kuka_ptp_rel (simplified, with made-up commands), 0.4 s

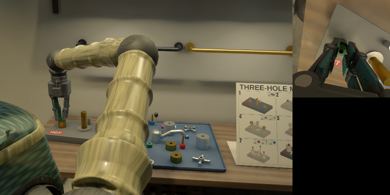R joints 113 -9 68 66 122 78 48, 763 313 87, 0 0 -100, 31 -95 0, 17. Torso joints 492. Base. Camera -204 -393 536, 90 31 -30, 33 -94 2

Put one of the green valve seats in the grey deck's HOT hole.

PTP_REL {A1 -0.16, A2 -0.21, A3 -0.01, A4 -0.50, A5 -0.01, A6 0.12, A7 -0.22}
GRIP(0.0)
